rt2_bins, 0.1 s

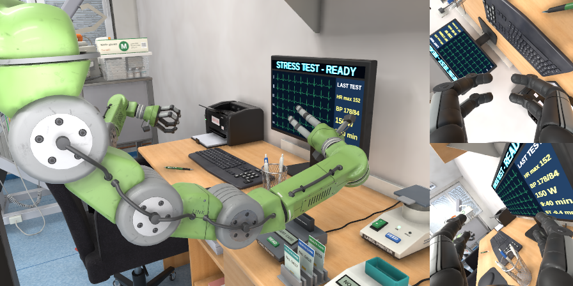R 745 64 279, 39 91 11, 78 -27 -57, 122, tips 18 -69 146, 18 69 147, -18 69 147, -18 -69 147. L 540 650 200, 88 -34 -35, -3 67 -74, 28, tips 18 22 131, 18 -21 131, -18 -21 131, -18 21 131. Camera 87 -686 544, 40 87 -30, 90 -43 -5

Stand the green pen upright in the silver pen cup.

0 122 137 120 105 115 141 9 128 128 128 128 128 128 128 128 128 128 128 128 119 131 122 158 134 105 198 128 128 128 128 128 128 128 128 128 128 128 128
